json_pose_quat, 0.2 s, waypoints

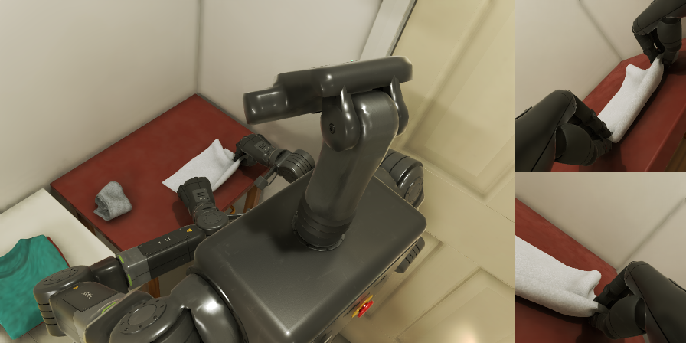R 432 -294 803, 47 3 -88, 88 5 47, 0, tips 14 37 125, 21 47 125, 4 47 125, -13 47 121, -27 49 109. L 388 -118 805, 43 -18 -88, -82 33 -47, 0, tips 15 -39 125, 21 -52 126, 4 -49 127, -13 -47 122, -28 -49 110. Base. Camera -116 290 1699, 41 -51 -76, -66 -74 14
{"right": {"position": [0.432, -0.294, 0.803], "rotation": [0.166, 0.665, 0.706, 0.177], "gripper": 0.000, "thumb": [0.014, 0.037, 0.125], "index": [0.021, 0.047, 0.125], "middle": [0.004, 0.047, 0.125], "ring": [-0.013, 0.047, 0.121], "little": [-0.027, 0.049, 0.109]}, "left": {"position": [0.388, -0.118, 0.805], "rotation": [0.133, -0.540, 0.806, -0.202], "gripper": 0.000, "thumb": [0.015, -0.039, 0.125], "index": [0.021, -0.052, 0.126], "middle": [0.004, -0.049, 0.127], "ring": [-0.013, -0.047, 0.122], "little": [-0.028, -0.049, 0.110]}, "base": [0.000, 0.000, 0.000]}

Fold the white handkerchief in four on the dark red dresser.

{"right": {"position": [0.430, -0.294, 0.807], "gripper": 0.012, "thumb": [0.015, 0.031, 0.124], "index": [0.021, 0.063, 0.126], "middle": [0.004, 0.064, 0.126], "ring": [-0.013, 0.063, 0.123], "little": [-0.029, 0.065, 0.110]}, "left": {"position": [0.385, -0.117, 0.809], "gripper": 0.031, "thumb": [0.015, -0.020, 0.125], "index": [0.021, -0.076, 0.127], "middle": [0.004, -0.075, 0.127], "ring": [-0.015, -0.077, 0.124], "little": [-0.029, -0.074, 0.111]}}
